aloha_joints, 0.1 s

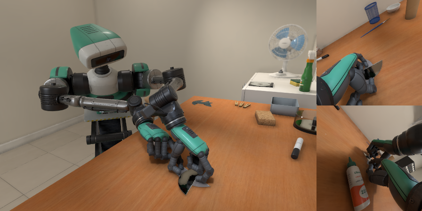R joints 121 -3 -96 65 -143 56 -121, 749 167 737, 43 -4 -90, 82 43 38, 0, tips 33 78 94, 29 110 121, 5 40 64, -10 37 59, -22 37 55. L joints 128 24 -100 53 68 -70 83, 835 211 748, 14 -16 -98, -72 -70 1, 24, tips 18 -20 106, 17 -74 107, 6 -43 68, -10 -42 60, -22 -40 55. Torso joints 21. Camera 1221 48 1077, -93 22 -30, 24 97 -3
[2.236, 0.411, -1.752, 0.924, 1.179, -1.225, 1.449, 0.25, 0.018, -0.020, 0.106, 0.017, -0.074, 0.107, 0.006, -0.043, 0.068, -0.010, -0.042, 0.060, -0.022, -0.040, 0.055, 2.108, -0.057, -1.667, 1.135, -2.493, 0.981, -2.106, 0.00, 0.033, 0.078, 0.094, 0.029, 0.110, 0.121, 0.005, 0.040, 0.064, -0.010, 0.037, 0.059, -0.022, 0.037, 0.055, 0.021]

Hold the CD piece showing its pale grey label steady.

[2.244, 0.407, -1.745, 0.915, 1.183, -1.235, 1.437, 0.32, 0.016, -0.013, 0.109, 0.015, -0.080, 0.110, 0.006, -0.043, 0.070, -0.010, -0.042, 0.062, -0.021, -0.040, 0.055, 2.107, -0.061, -1.668, 1.127, -2.480, 0.982, -2.120, 0.00, 0.033, 0.078, 0.094, 0.029, 0.102, 0.123, 0.005, 0.040, 0.065, -0.010, 0.038, 0.059, -0.022, 0.037, 0.055, 0.021]
